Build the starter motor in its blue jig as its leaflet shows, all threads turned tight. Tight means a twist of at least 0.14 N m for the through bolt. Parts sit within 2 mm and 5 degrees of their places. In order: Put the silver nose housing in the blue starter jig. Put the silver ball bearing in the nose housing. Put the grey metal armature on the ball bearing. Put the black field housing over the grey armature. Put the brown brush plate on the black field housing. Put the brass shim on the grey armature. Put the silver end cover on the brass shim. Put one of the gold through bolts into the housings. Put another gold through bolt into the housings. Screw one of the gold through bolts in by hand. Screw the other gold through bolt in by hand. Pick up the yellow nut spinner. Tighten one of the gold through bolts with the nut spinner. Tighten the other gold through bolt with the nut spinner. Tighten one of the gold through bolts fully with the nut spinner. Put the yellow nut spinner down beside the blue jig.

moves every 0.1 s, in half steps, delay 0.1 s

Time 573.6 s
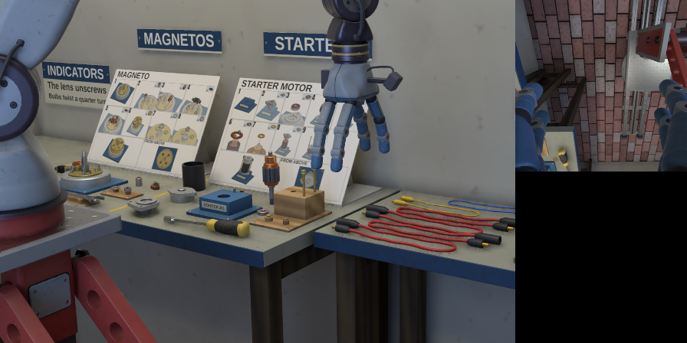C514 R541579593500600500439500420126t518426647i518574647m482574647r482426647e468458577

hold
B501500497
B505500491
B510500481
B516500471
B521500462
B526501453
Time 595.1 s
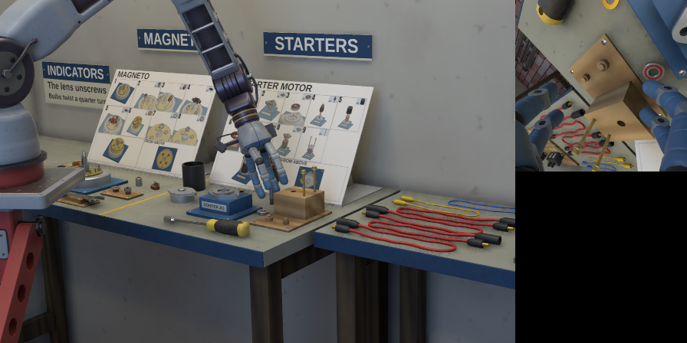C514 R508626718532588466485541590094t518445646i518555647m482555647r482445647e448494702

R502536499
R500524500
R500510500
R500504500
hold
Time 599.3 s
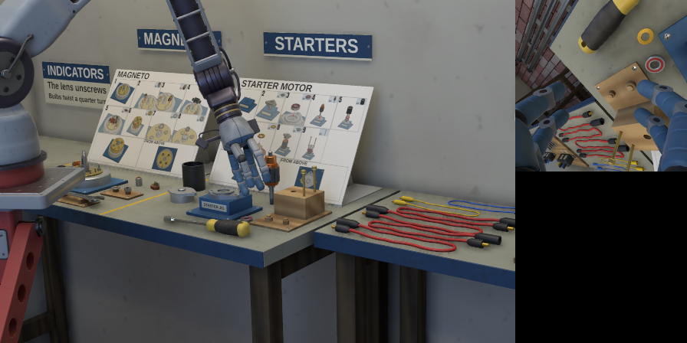C514 R498615705533588466485541590073t518456646i518545646m482544646r482456646e442478694

R501422502503504501500t500504496i500489487m500489487r500511487
R500424504504506500500t500505493i500490488m500490488r500510488
R500424504506508501500t500507490i500490493m500490493r500510493
R500426507508510502500t500509490i500496497m500496497r500503497
R499436510513516501500t500509493i500497499m500498499r500503499
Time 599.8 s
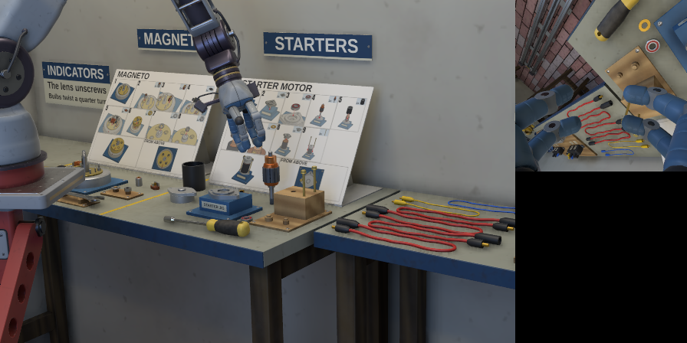C514 R498595706531590468489536593046t518466634i518528631m482529631r482471631e434466685

R500466514520522501500t500507496i500497499m500497499r500503499
R499502517524526501500t500503500i500498499m500498499r500502499
R500536519523526499500t500499504i500490497m500490497r500510497
R500556514522524498500t500493503i500499500m500499500r500501500
R499570513519522497500t500498498
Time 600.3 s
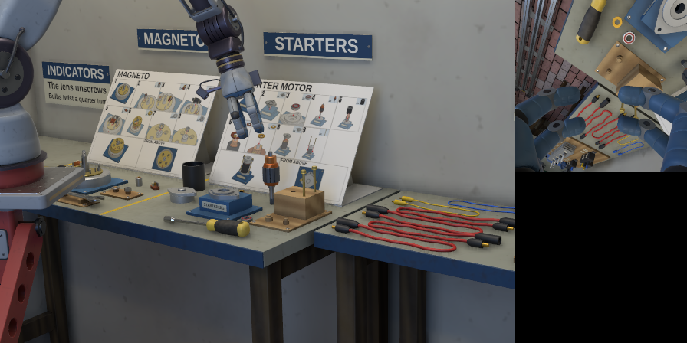C514 R498597710525595480510518598036t518470634i518522629m482522629r482478629e435466683

R498570511518518498500t500502497
R498574511515514497500
R500574507512514497500t500502499
R501574509511512498500t500503499
R501574509511510498500
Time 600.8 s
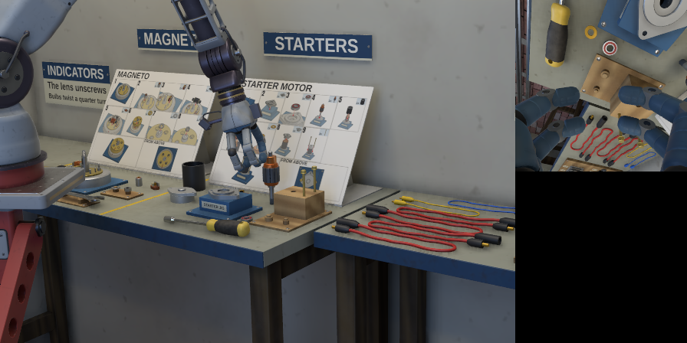C514 R498616713525596488524506597037t518472630i518525630m482526630r482475630e443475689

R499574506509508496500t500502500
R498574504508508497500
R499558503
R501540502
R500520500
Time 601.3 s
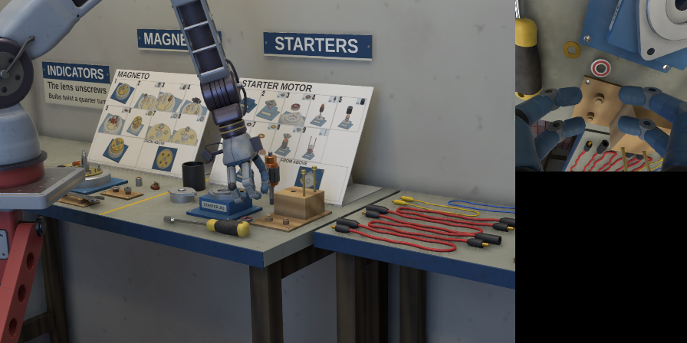C514 R498632714526596492529500596035t518474630i518525630m482526630r482474630e450486694

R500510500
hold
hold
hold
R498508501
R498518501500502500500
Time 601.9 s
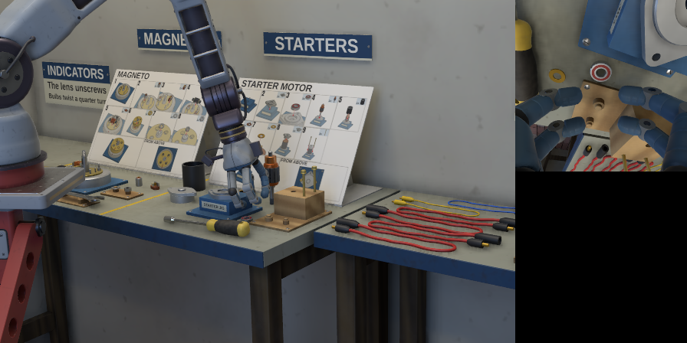C514 R498633714526596492529500596035t518474630i518525630m482526630r482474630e450487694

R499532503
R501540502
R500536500
R500522500
R500510500
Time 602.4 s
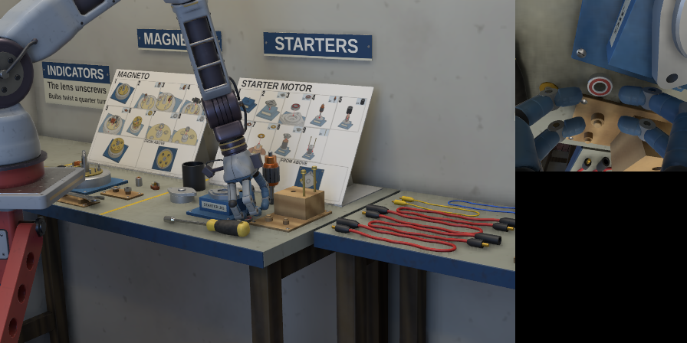C514 R498641714526596491530500595035t518474630i518525630m482526630r482474630e453494697

hold
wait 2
Rt500503500i500497500m500497500r500503500
Rt500507500i500493500m500493500r500507500
Rt500510500i500490500m500490500r500510500
Rt500510500i500490500m500490500r500510500
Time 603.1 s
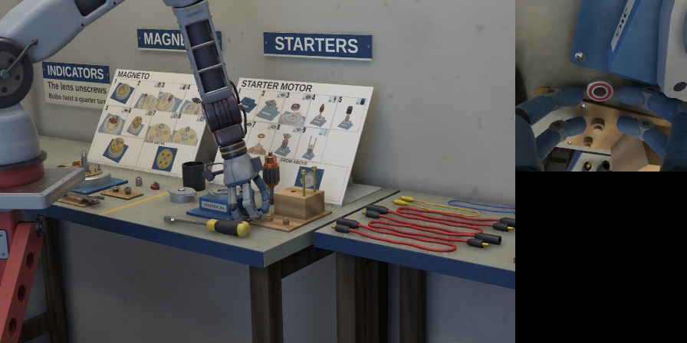C514 R498642714526596492530500595027t518479630i518521630m482522630r482478630e454494697

Rt500499499i500498499m500498499r500502499
Rt500500498i500495497m500498498r500502498
Rt500500497i500494496
Rt500505498i500493497m500495498r500505498
Ri500494498r500504499
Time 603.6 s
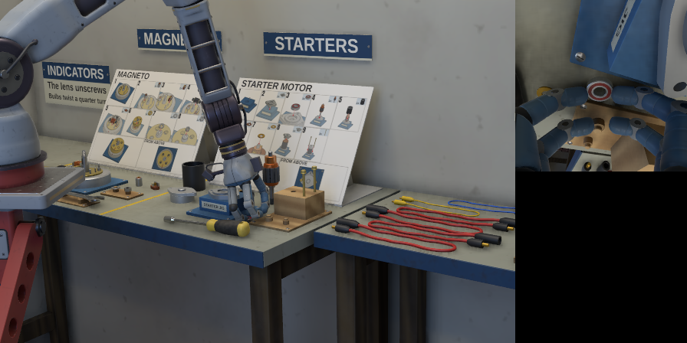C514 R498642714526596492530500595022t518480630i518518630m482515629r482485629e454494697

hold
Ri500493498
R500494500
R500482500
R494460506
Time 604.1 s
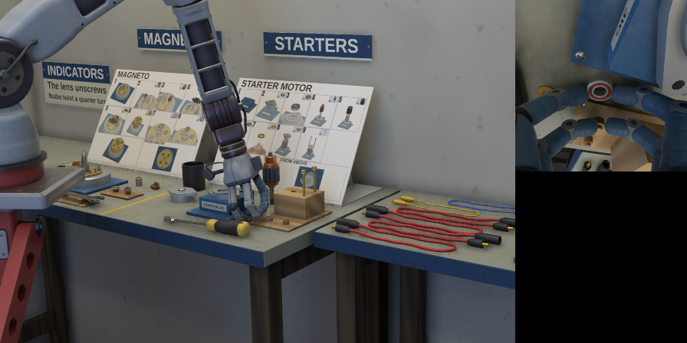C514 R498641714526596492530500596022t518481631i518518631m482511628r482488628e453493697

R488436518
R481416529
R474406538
R467406545500500500500
R462414551
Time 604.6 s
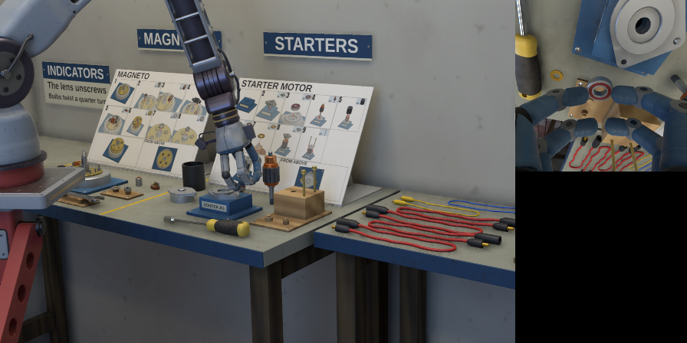C514 R492620722527596492530500596022t518481631i518518631m482511628r482488628e441478695

R464436552
R468468547
R476508537
R482546524
R490558514
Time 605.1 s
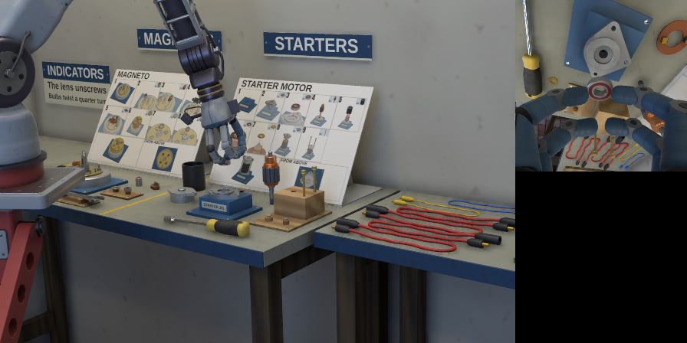C514 R485614732527596492530500596022t518481631i518518631m482511628r482488628e434474697

R495548508
R499526503
R500514500
hold
hold
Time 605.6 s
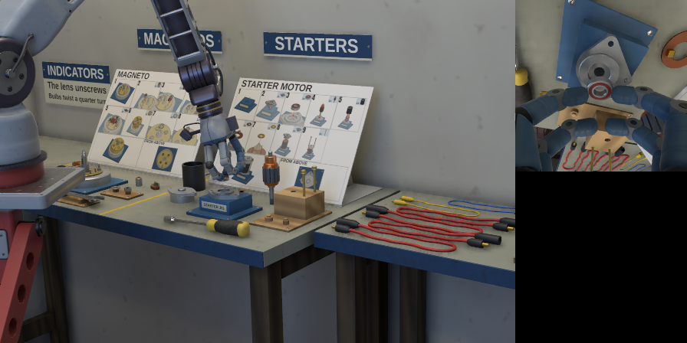C514 R484623733527596492530500595022t518481631i518518631m482511628r482488628e436481702

hold
R502510499
R499520498502498499500
R499528498
R500530500i500492496
R501526502
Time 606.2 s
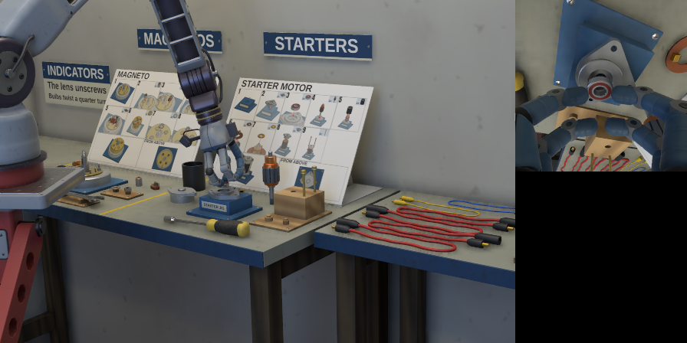C514 R484627733527596493529499596022t518481631i518518631m482511628r482488628e437483703

R500518500
R500508500
hold
hold
Rt500502499i500496498
Rt500500501i500499500
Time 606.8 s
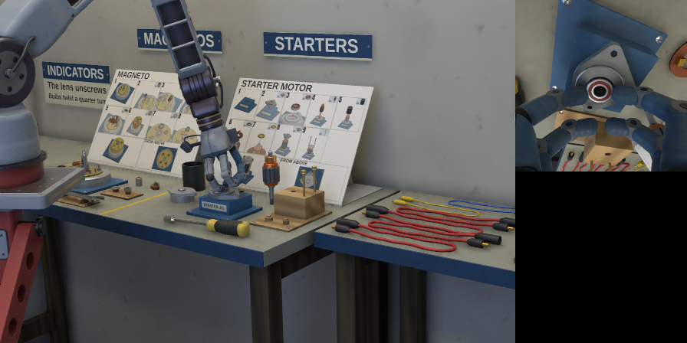C514 R484629733527596493529499596022t518480630i518518630m482511628r482488628e439485704

Rt500499500i500501500m500501500r500499500
hold
R500502500t500498500i500502500m500502500r500498500
Rt500497500m500502500r500498500
Rt500493501i500506501m500506501r500494501
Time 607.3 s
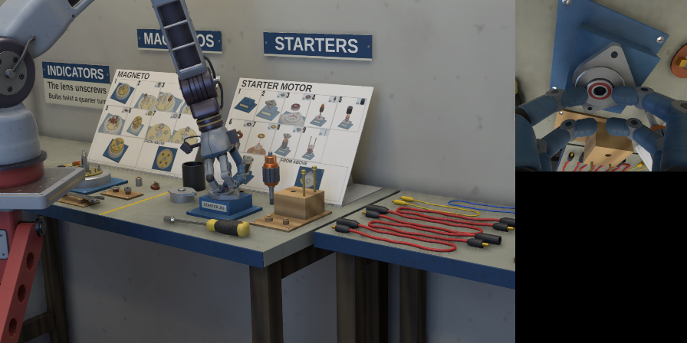C514 R484630733527596493529499596023t518480630i518519630m482513628r482487628e439486705

Ri500507501m500508502r500492502
Ri500507501m500508502r500492502
Ri500506501
Rt500499502m500503501r500497501
Rm500502501
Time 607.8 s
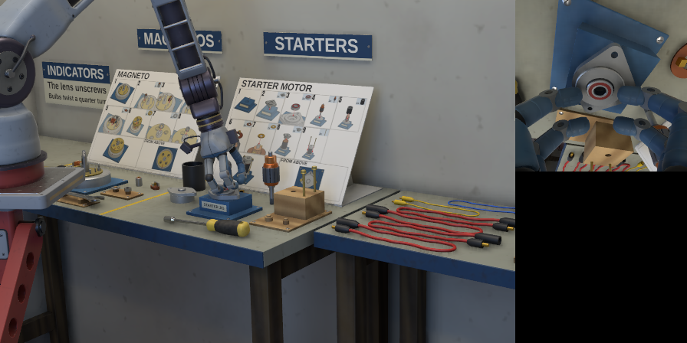C514 R484630733527596493529499596036t518474630i518526630m482522630r482478630e439486705

R500494500t500497502i500506501m500504501r500496501
R501480502t500493501i500509500m500507500r500493500
R508454505501500502500t500494500i500505500m500506500r500494500
R519426511502500506500t500499499i500499500
R541412523503502512500t500502499
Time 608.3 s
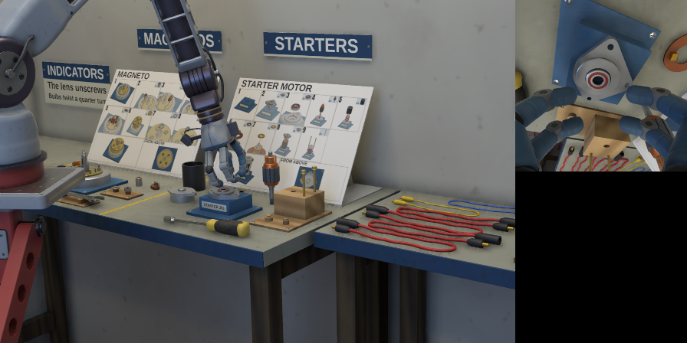C514 R485624734526596493529499596049t518468631i518533631m482528630r482472630e438483703

R564414540504502521500
R580434551507500529500
R585456555510498530500i500499500
R573480546509498525500
R548496531506500517500
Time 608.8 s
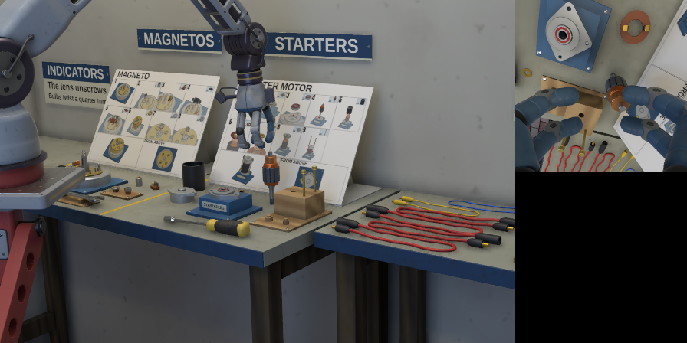C514 R504606746504600499529500596043t518471630i518529631m482529630r482471630e446485697

R527506516504500509500
R512506507
R504504502500500500500
hold
hold
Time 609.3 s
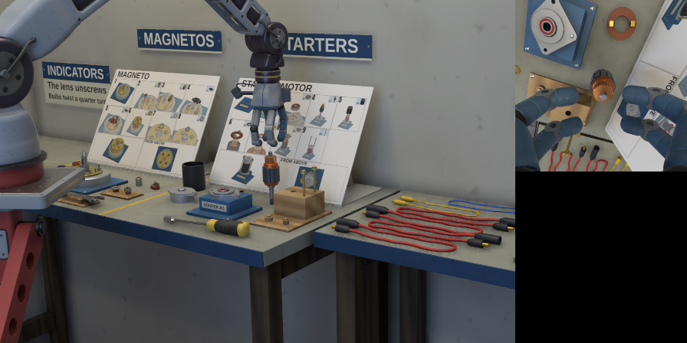C514 R507607748500600500529500596043t518471630i518529631m482529630r482471630e449489697

hold
hold
R501512502
R500524504
R500544504
R501558502
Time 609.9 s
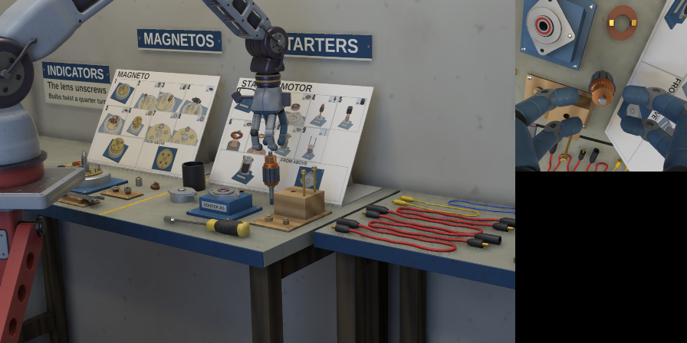C514 R507612748500600500529500596043t518471630i518529631m482529630r482471630e451492699

R503566501
R500564500
R500548500
R500530500
R500512500
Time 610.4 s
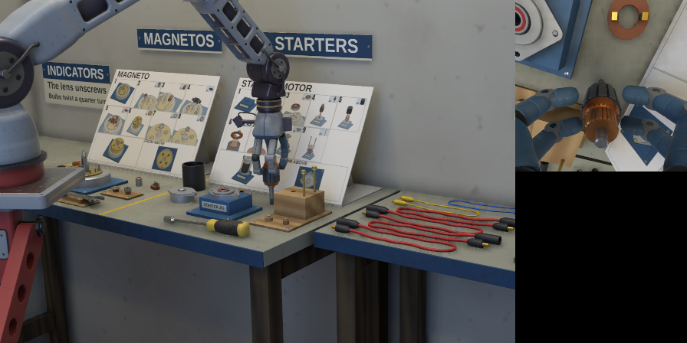C514 R507626748500600500529500596043t518471630i518529631m482529630r482471630e454500702

hold
hold
Rt500502500i500498500m500498500r500502500
Rt500506500i500495500m500495500r500505500
Rt500509500i500491500m500492500r500508500
Rt500510500i500489500m500490500r500510500
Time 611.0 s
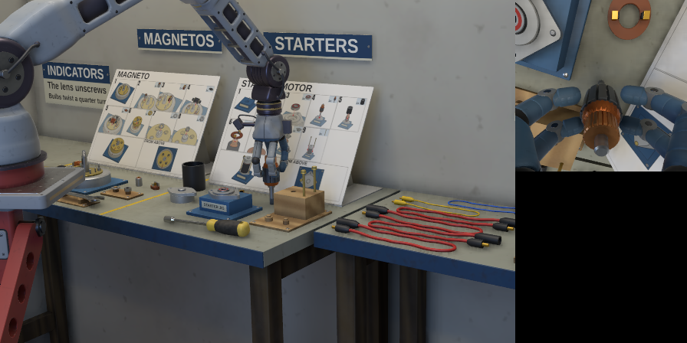C514 R507626748500600500529500596033t518476630i518525631m482525630r482475630e454501702

Rt500508500i500495500m500495500r500505500
Rt500500501i500495500m500495500r500505500
R500502500t500498498i500494497m500494497r500505497
R500502500t500505494i500483490m500483490r500516491
Rt500510492i500479487m500479487r500522487
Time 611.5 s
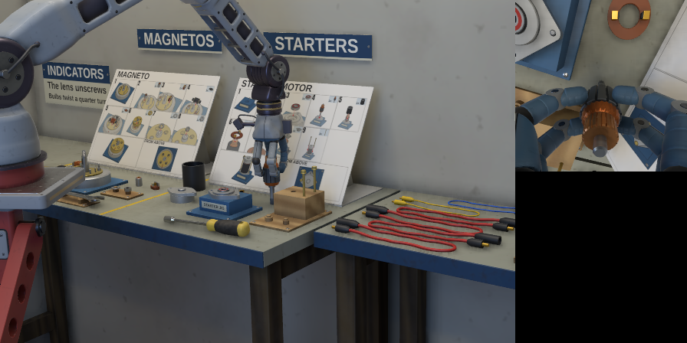C514 R507626748500600500529500596023t518479630i518518630m482519630r482479631e454501702

Rt500510494i500480489m500481489
Ri500481489
Rt500510495i500481490m500481490r500522488
Rt500509495m500482490r500521488
Ri500482490
hold
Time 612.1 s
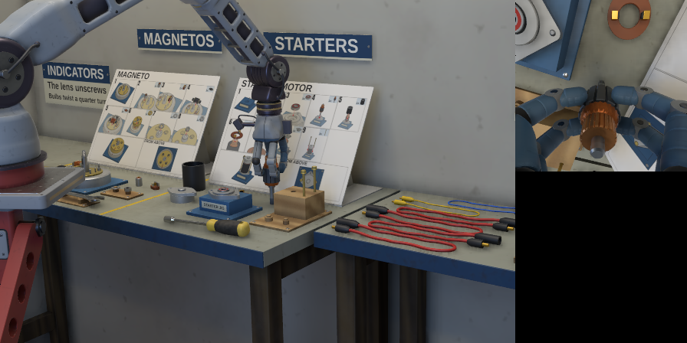C514 R507626748500600500529500596023t518479629i518518630m482519630r482479631e454501702

R500498500m500483491r500520489
R500486500t500508496i500483491
R496470498
R479444490t500510495i500481489m500481489r500522487
R455424479497500499500t500511494i500479487m500479487r500524485
R428424466t500512493i500477485m500477485r500526483
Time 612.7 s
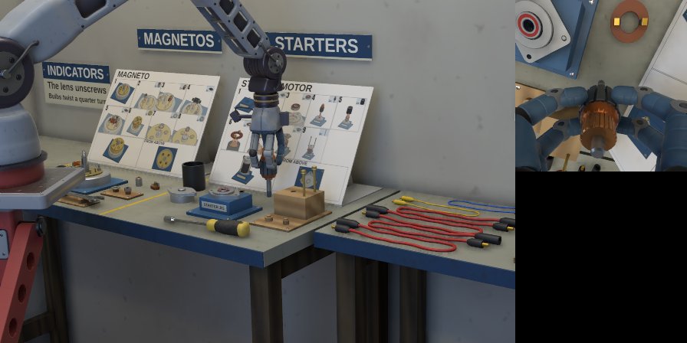C514 R503617746500600500529500596023t519480630i518518630m482518630r482479631e450491699

R411440458497500499500i500477486m500478486
R406460454i500478486
R411472458497500499500t499511494r500525484
R433488467
R458498479
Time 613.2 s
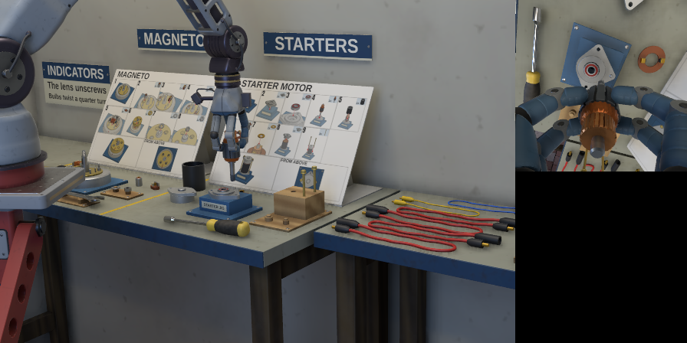C514 R481607736501600498529501596023t519479630i518518630m482518630r482479631e437473693

R483504492
R494500499
hold
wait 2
R500506500
R500512500498500501500
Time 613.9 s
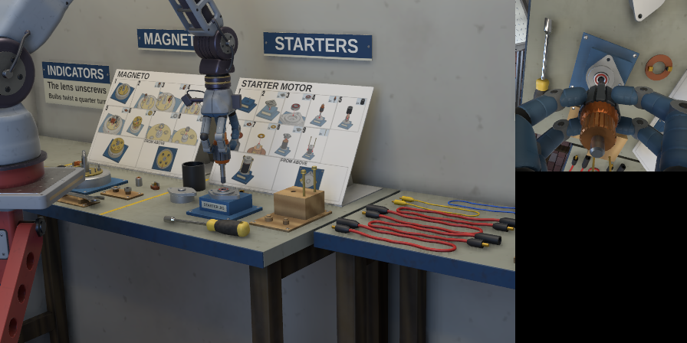C514 R479608735501600498529502596023t518479630i518518630m482519630r482479631e436473693

R500518500
R499516498
R499514498
R500510500
R500506500
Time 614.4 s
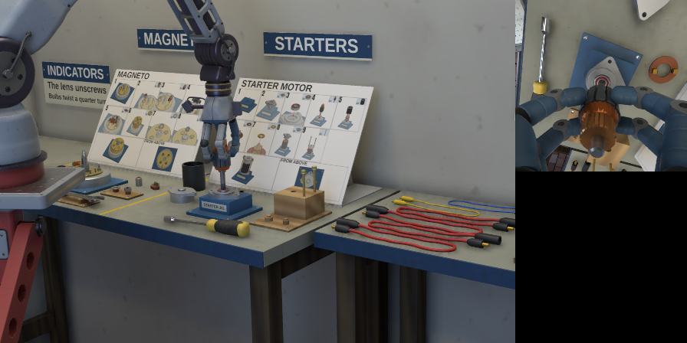C514 R479613735500600497529503596023t518479630i518518630m482519630r482479631e438476695

hold
R500498500
hold
R500500500
R500506500
R500518500
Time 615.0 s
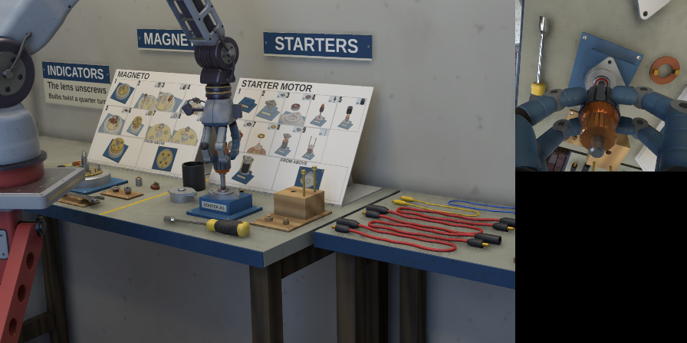C514 R479614735500600497529503596023t518479630i518518630m482519630r482479631e438476696

R500532500r500526483
R500538500
R500532500
R500520500
R500508500
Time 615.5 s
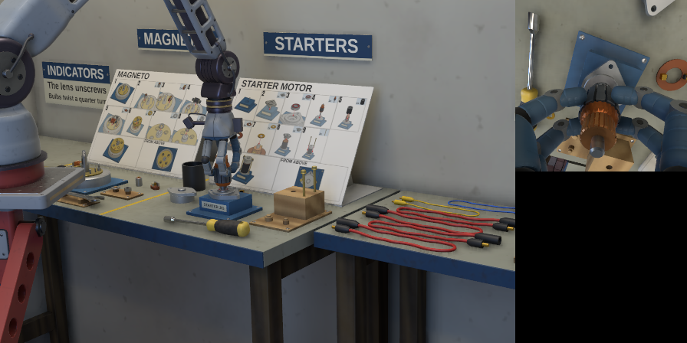C514 R479622735500600497529503596023t518479630i518518630m482519630r482479631e441482699

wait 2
R500502500t500509496i500483491m500483491r500521488
Rt500503499i500494498m500494498r500508497
Rt500499500i500500501m500500501r500500501
Ri500501500m500501500r500499500
Rt500498500
Ri500502500m500502500r500498500
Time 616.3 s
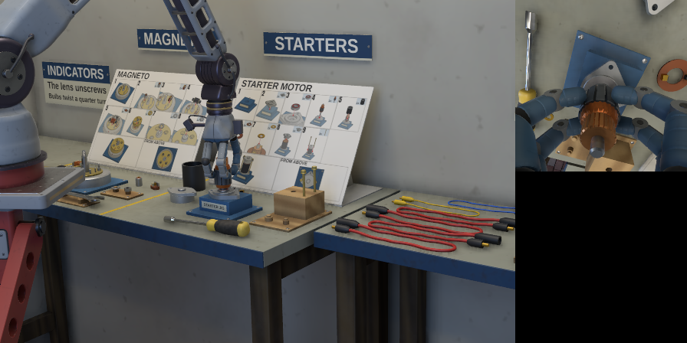C514 R479623735500600497529503596025t518478630i518519631m482519631r482478631e441482699

Rt500496500i500504500m500504500r500496500
Rt500495500i500509500m500508500r500493500
Ri500507500r500496500
Rm500504500
hold
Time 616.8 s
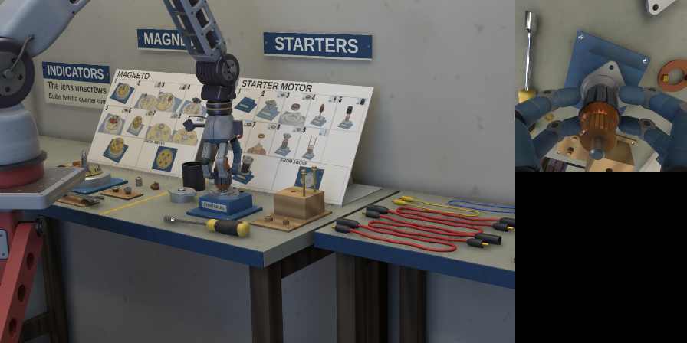C514 R479623735500600497529503596039t518472630i518527631m482527631r482473631e441482699

Rt500500501
R500496500
R500482500t500501500r500500499
R500464500
R500438500
R498420504t500498500i500502500m500502500r500498500
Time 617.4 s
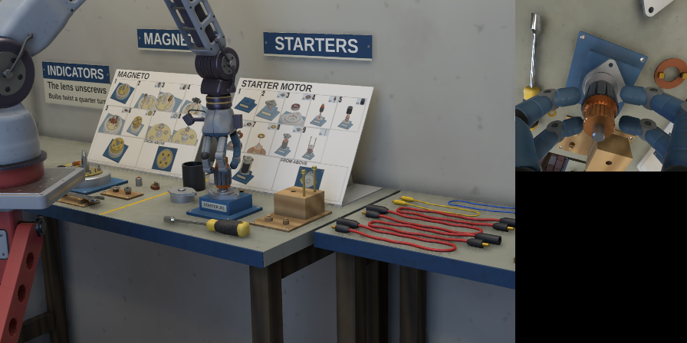C514 R479616735500600497529503596038t518473630i518527631m482527631r482473630e439477696

R492426517t500495500i500505500m500505500r500495500
R484448539t500492505i500508505m500509505r500492505
R471478573501500502500t500493506i500508506m500508506r500492506
R459500603
R451520620
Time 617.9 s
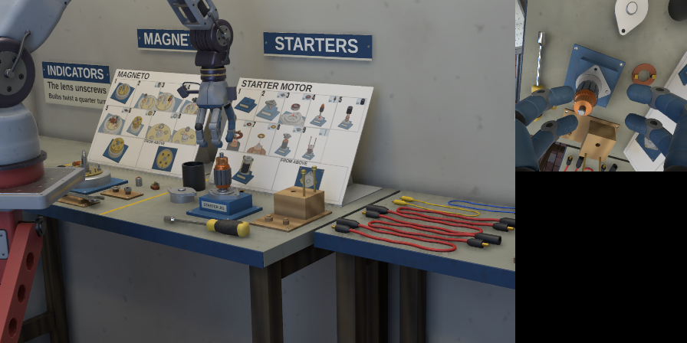C514 R474605749500600498529502596056t518464636i518536636m482536636r482464636e432474699

R450530622502500499500
R452538624
R452542621503500501500
R454544613
R460544600504500500500
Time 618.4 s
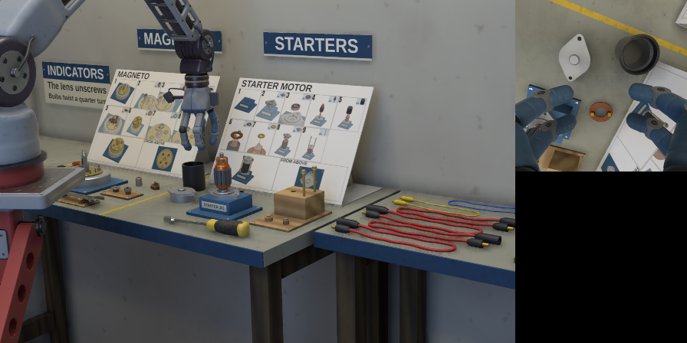C514 R463613777500600498529502596057t518464637i518537637m482537637r482463636e427487714

R470536572
R482526542
R493514519
hold
hold
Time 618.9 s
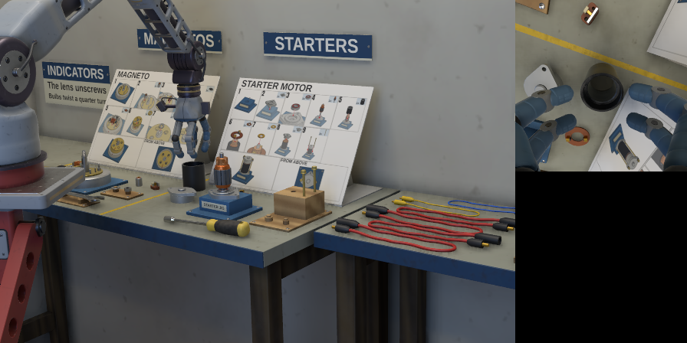C514 R457621790500600500529500596057t518464637i518537637m482537637r482463636e424499724

R502500499
hold
hold
R498512501
R499526503501500502500
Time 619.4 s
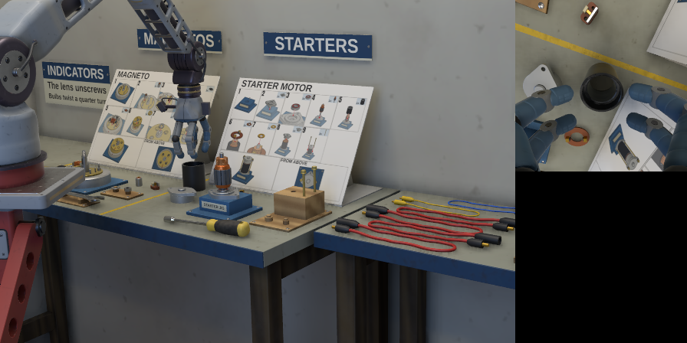C514 R457621790500600500529500596057t518464637i518537637m482537637r482463636e424499724

R499544503
R500554500
R499550498
R500532500
R500514500
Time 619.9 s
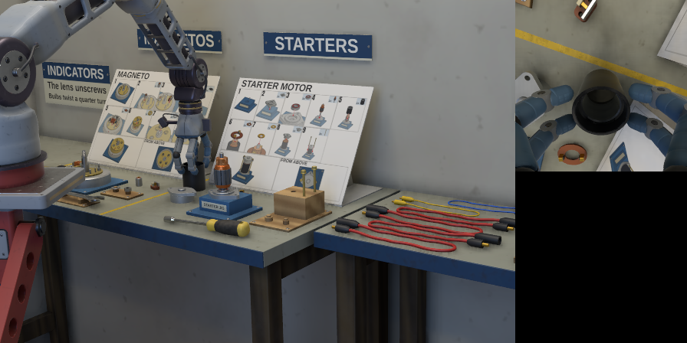C514 R457632791500600500529500596057t518464637i518537637m482537637r482463636e425507727

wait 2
Rt500501498i500498498m500498498r500502498
Rt500505494i500495494m500495494r500506494
Ri500492494m500492494r500509494
Rt500506496i500496496m500496496r500504496
Rt500500501i500501500m500501500r500499500
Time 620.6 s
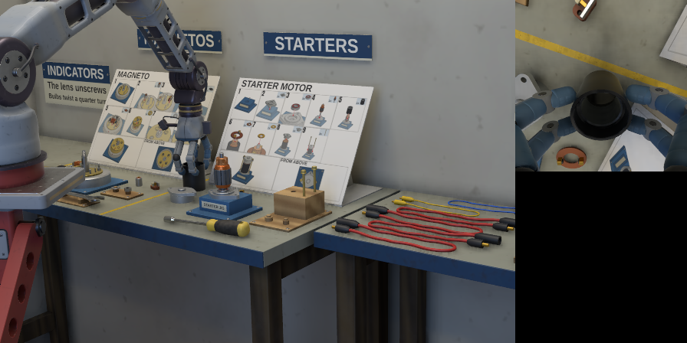C514 R457633790500600500529500596047t518468631i518531632m482531631r482469631e425507727

Rt500505503i500489497m500489497r500510497
Rt500514498i500477490m500477490r500523490
Rt500521493i500469484m500469484r500531484
Rr500530484
Rm500471485
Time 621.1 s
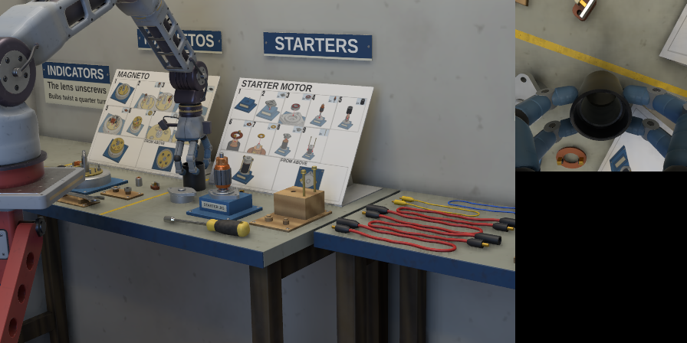C514 R457633791499600500529500596044t518470634i518530631m482530631r482470631e426507727

Ri500471485r500529485
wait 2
R500486500
R501466497i500472486m500472486r500528485
R505434490
R511408476
R520398454
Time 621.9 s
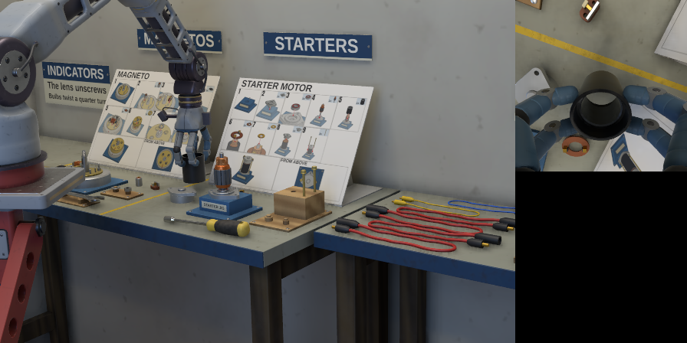C514 R458622788500600500529500596044t518470634i518530631m482530631r482470631e425499723

R529402434
R534416416
R536426408
R540438400
R543446396t500520490i500472487m500473487r500528486
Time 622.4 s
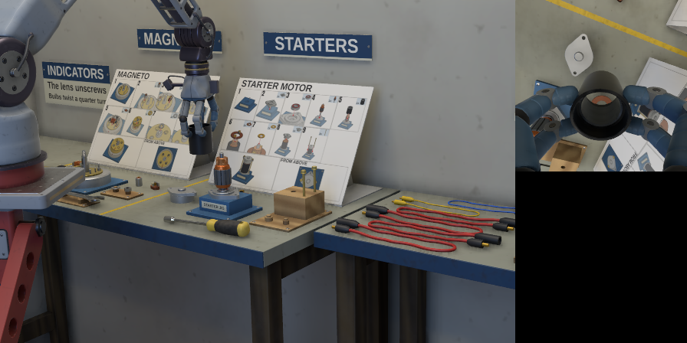C514 R466601767500600501529499596044t518470634i518530631m482530631r482470631e427477706

R543456394
R543462394
R543470396
R538478404
R528490429
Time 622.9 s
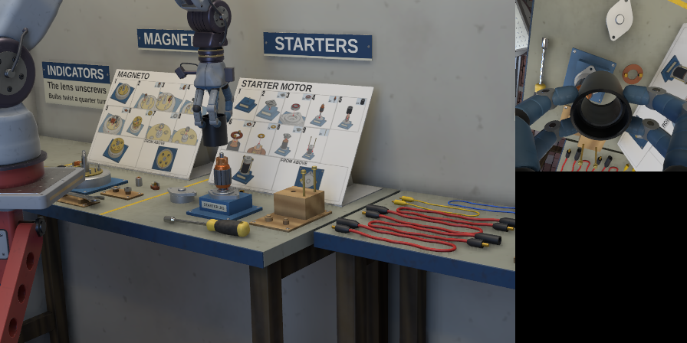C514 R477593740500600501529499596044t518470634i518530632m482530631r482470631e430466689

R517498456
R509500480
R503500493i500473487m500473488r500527487
hold
hold
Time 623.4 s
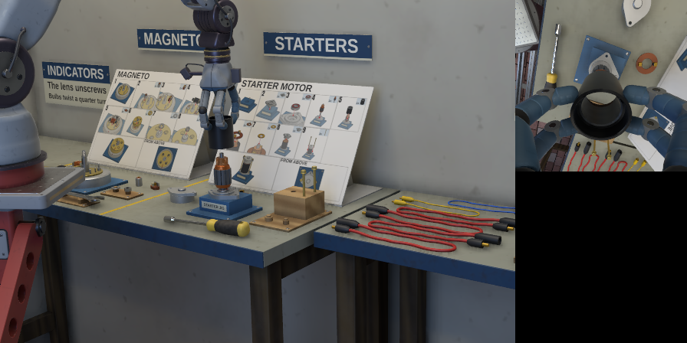C514 R479593735500600500529500596044t518470634i518530632m482530632r482471631e431465687

hold
R500510500m500474488r500526487
R501524497t500519490i500474488
R501544497
R499552498
R500558500
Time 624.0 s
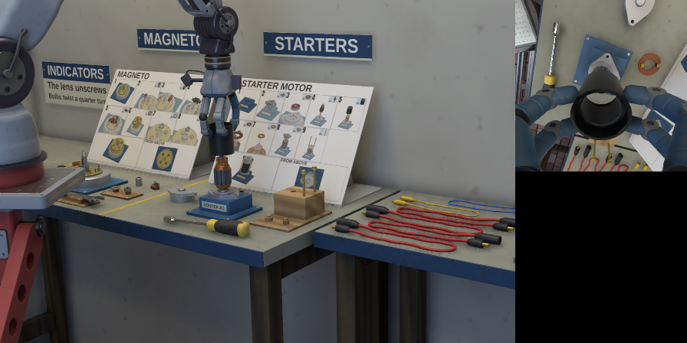C514 R479600734500600500529500596044t519470634i518530632m482530632r482471631e434469689

R500552500
R500544500
R500540500
R500544500
R500550500
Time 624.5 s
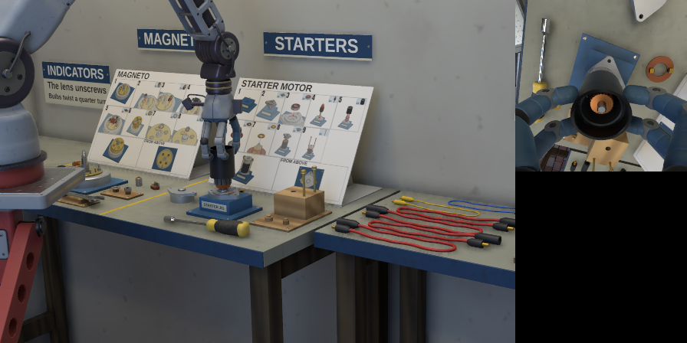C514 R479613734500600500529500596044t519470634i518530632m482530632r482471631e439476694

R500538500t500519489r500525488
R500524500
hold
R500502500
Rt499520489i500472487m500473487r500527487
